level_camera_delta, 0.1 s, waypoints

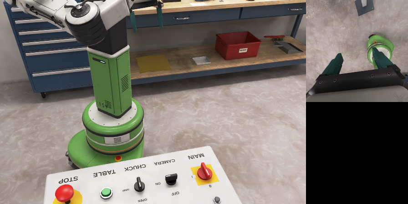R -18 374 967, 15 98 -13, -99 14 -10, 90. Camera 864, 0 61 79, 100 0 0

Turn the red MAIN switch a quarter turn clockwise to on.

R511498461500500500460
